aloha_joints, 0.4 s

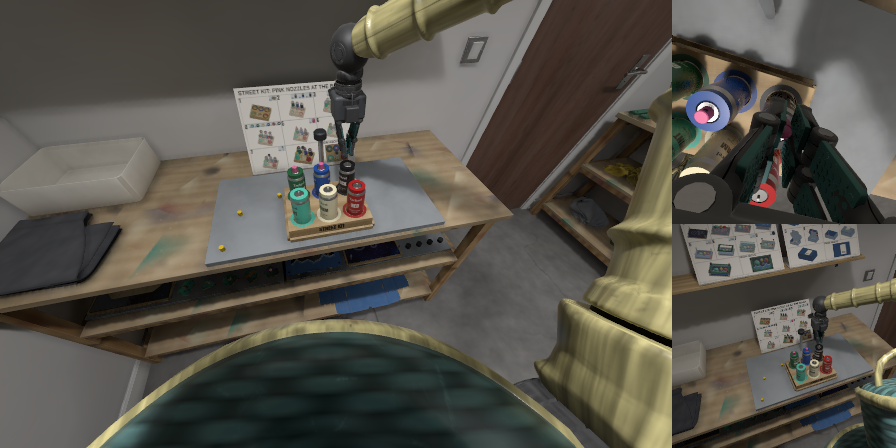R joints 139 20 42 100 -45 -64 39, 727 -55 1022, 0 0 -100, 18 -98 0, 8. Torso joints 534. Camera 128 -3 1378, 65 -2 -76, -4 -100 0
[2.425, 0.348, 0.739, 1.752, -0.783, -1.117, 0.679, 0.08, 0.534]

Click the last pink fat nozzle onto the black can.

[2.445, 0.359, 0.723, 1.812, -0.791, -1.082, 0.703, 0.00, 0.534]
